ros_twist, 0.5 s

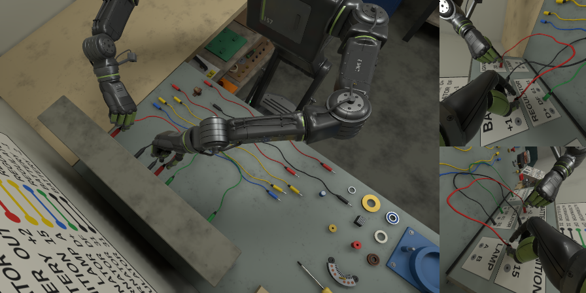R 668 -184 211, 61 -1 -79, 0 100 -1, 4, tips 15 33 124, 16 60 125, 7 44 71, -10 41 61, -22 40 56. L 666 5 212, 61 -2 -79, 4 100 0, 5, tips 16 -33 124, 16 -61 125, 7 -44 71, -10 -41 63, -21 -39 56. Base. Camera 731 301 922, -26 -27 -93, -64 77 -5

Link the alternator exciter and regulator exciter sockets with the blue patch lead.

right_twist: {linear: {x: -0.088, y: -0.013, z: 0.004}, angular: {x: -0.03, y: -0.03, z: -0.65}}
right_gripper: {position: 0.010}
right_thumb: {thumb_x: 0.000, thumb_y: 0.001, thumb_z: 0.001}
right_index: {index_x: 0.000, index_y: -0.001, index_z: 0.001}
right_middle: {middle_x: -0.002, middle_y: -0.001, middle_z: 0.006}
right_ring: {ring_x: 0.000, ring_y: -0.001, ring_z: 0.007}
right_little: {little_x: 0.000, little_y: 0.000, little_z: 0.003}
left_twist: {linear: {x: -0.102, y: 0.064, z: -0.008}, angular: {x: 0.01, y: -0.01, z: 0.21}}
left_gripper: {position: 0.010}
left_thumb: {thumb_x: 0.000, thumb_y: 0.000, thumb_z: 0.000}
left_index: {index_x: 0.000, index_y: 0.001, index_z: 0.000}
left_middle: {middle_x: 0.000, middle_y: 0.000, middle_z: 0.005}
left_ring: {ring_x: 0.000, ring_y: 0.001, ring_z: 0.003}
left_little: {little_x: 0.000, little_y: 0.000, little_z: 0.007}
cmd_vel: {linear: {x: -0.003, y: 0.000}, angular: {z: -0.002}}
